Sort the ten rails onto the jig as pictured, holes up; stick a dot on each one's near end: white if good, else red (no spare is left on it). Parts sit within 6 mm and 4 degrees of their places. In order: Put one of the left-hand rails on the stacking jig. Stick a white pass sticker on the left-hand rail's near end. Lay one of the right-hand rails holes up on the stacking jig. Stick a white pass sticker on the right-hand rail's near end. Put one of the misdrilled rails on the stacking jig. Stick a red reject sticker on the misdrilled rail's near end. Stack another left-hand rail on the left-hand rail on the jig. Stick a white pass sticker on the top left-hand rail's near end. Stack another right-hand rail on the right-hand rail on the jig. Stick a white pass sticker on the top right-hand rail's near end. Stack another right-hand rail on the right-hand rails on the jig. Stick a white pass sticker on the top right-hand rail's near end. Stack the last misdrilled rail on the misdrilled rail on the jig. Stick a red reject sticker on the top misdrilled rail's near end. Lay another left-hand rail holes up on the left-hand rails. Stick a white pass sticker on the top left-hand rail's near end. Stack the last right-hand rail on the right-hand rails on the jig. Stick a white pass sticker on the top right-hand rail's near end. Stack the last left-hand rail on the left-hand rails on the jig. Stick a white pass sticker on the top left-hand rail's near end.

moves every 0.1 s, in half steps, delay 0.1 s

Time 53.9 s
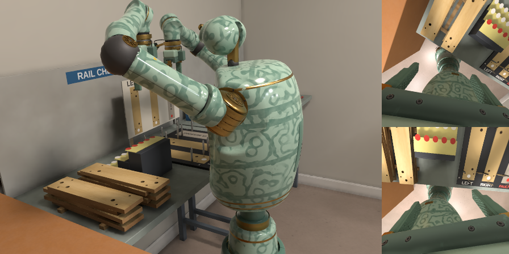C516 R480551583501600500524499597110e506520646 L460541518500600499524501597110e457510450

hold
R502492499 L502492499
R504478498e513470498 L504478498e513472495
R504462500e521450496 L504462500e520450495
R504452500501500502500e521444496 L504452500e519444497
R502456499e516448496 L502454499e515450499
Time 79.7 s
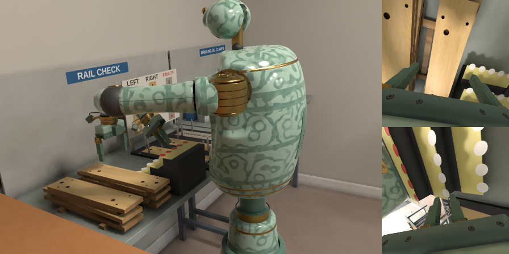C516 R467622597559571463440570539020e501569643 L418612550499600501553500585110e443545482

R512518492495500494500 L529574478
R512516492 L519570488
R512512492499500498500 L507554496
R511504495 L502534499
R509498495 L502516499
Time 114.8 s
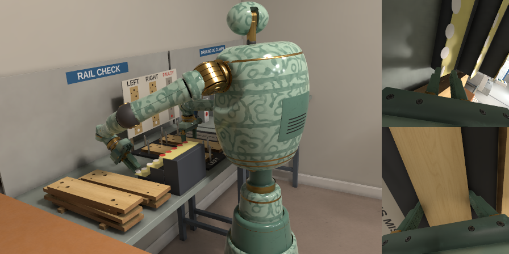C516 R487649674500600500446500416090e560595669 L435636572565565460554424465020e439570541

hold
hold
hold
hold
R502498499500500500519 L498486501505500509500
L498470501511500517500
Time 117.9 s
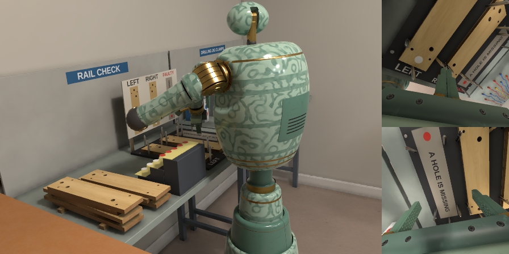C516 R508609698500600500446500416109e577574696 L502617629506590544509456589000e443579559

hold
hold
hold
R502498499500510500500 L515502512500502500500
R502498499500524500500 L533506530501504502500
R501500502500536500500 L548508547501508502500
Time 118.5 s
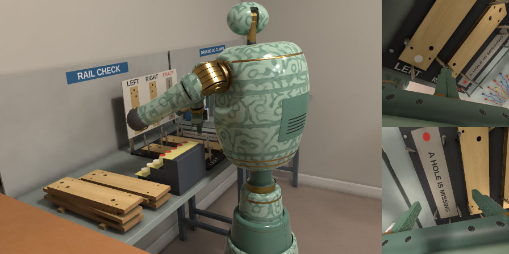C516 R508609698500600500443500418109e577574696 L503617630506590544510456589000e444580561

R501500502500544500500 L561508559500510500500
R500498500500556500500 L569508566500512500500
R501498497500564500500 L569512566500512500500
R502498499500568500500e503490505 L557528556500510500500
R500500500500568500500 L544544543502506499500
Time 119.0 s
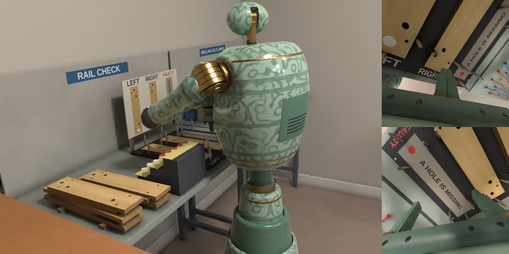C516 R508609698500600500412500452109e578570698 L519620646509590543519456588000e455584582

R499500498500568500500 L529558530502504499500
R499498498500564500500 L515566521
R501498497500556500500 L507560514
R502498499500546500500 L505544509
R500498500500534500500 L502524504
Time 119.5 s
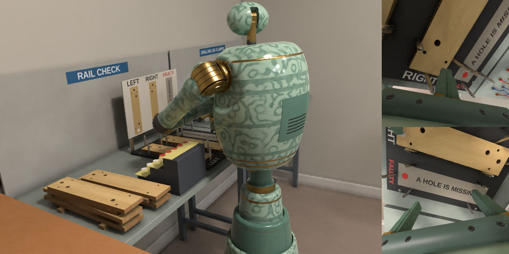C516 R508609698500600500401500512109e579567699 L526635655511590543521456587000e464593586

R500498500500524500500
R500500500500512500500
hold
hold
R501498497
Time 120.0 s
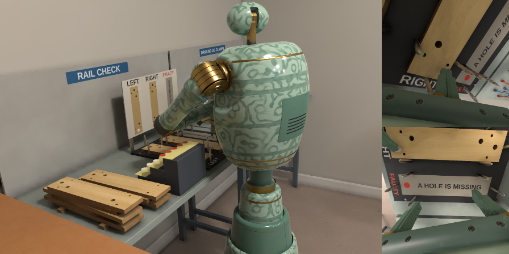C516 R508610698500600500405500530109e579565700 L526638655511590543521455587000e465594585

hold
L502500499500500500512
hold
hold
hold
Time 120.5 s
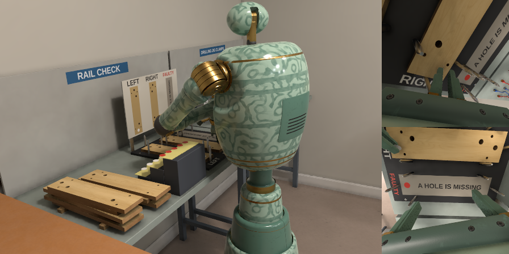C516 R508609698500600500405500530109e579565700 L527638655511590543521455587012e465594585

hold
L498504492
L496510484
L497512481492500502500
L496512484484500504500e501488515
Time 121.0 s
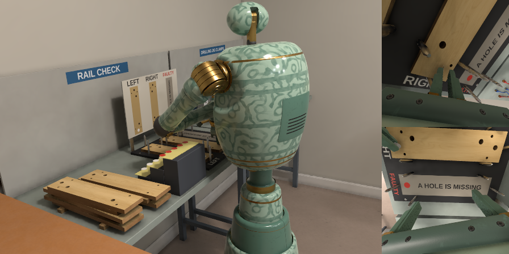C516 R508609698500600500405500530109e579565700 L526640653511590542521456587012e465595583

L496512488474500506500
L497512490468500507500
L498510492464500509500
L498508492464500509500
L498506492470500506500
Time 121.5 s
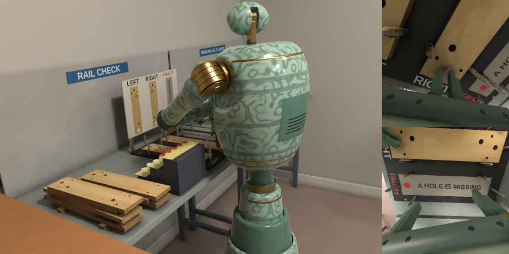C516 R508609698500600500405500530109e579565700 L525643650504599516523483596012e468590592

L498506492476500505500
L499508494480500505500
L501508497487500505500
L499506498492500502500
hold
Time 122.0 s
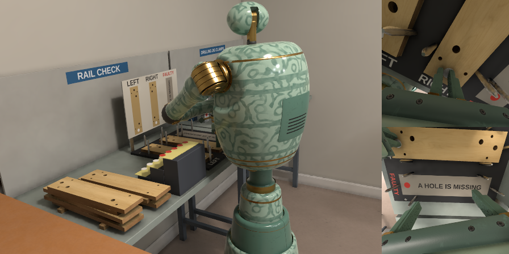C516 R508609698500600500405500530109e579565700 L525644649500600498524502597012e473586600

hold
hold
R500500500500512500500 L499488498504502500500
R500500500500524500500 L500466500510504497500
R500498500500534500500 L502438504514506497500
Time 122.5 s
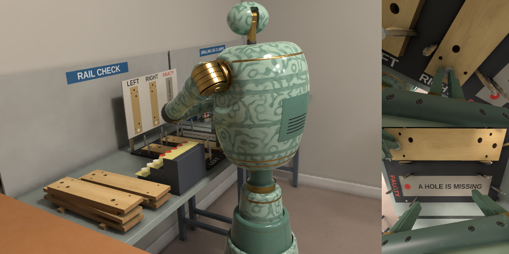C516 R508610698500600500407500536109e579565700 L525642649500600499525501597012e472585600

R502498499500544500500 L502420504518508495500
R502498499500556500500 L494418501521514494500
R500498500500564500500e501492502 L483422497522520491500e454482472
R499500498500568500500 L470434490524530490500
R499500498500568500500 L461448486523538488500
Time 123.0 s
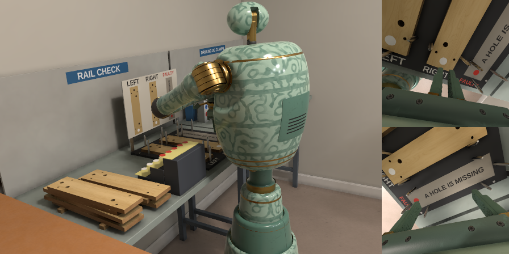C516 R508609698500600500436500576109e579562701 L523622649508598518537481591012e462578597

R499498498500568500500 L461460484519538488500
R500498500500564500500 L466468486515532490500
R502500499500556500500 L474474488512524492500
R503498501500546500500 L482482491508518494500
R502498499500534500500 L491492496
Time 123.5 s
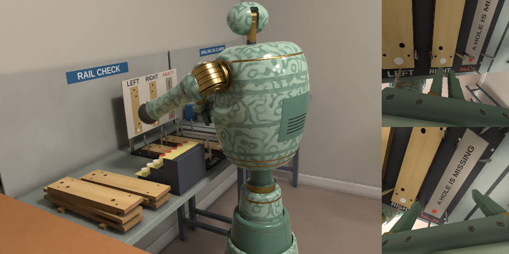C516 R508609698500600500489500599109e580559702 L514612646524593528559463572012e451579581

R500500500500524500500 L497496499502502499500
R500500500500512500500
R502498499500504500500
R501498497
hold
